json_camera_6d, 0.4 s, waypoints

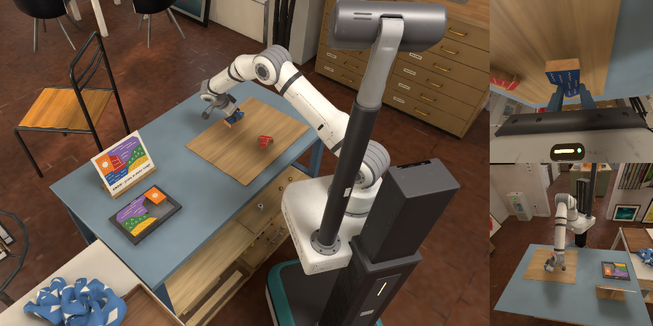R -37 -208 1627, 43 30 85, -64 -57 52, 30. Base. Camera 1138, 0 -67 -74
{"arm": {"position": [-0.037, -0.208, 1.627], "rotation": [-0.637, 0.769, 0.055, -0.638, -0.565, 0.523], "gripper": 0.030}, "base": [0.000, 0.000, 0.000]}

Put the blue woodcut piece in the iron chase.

{"arm": {"position": [-0.101, -0.214, 1.544], "rotation": [-0.291, 0.948, -0.126, -0.898, -0.225, 0.379], "gripper": 0.020}, "base": [0.000, 0.000, 0.000]}
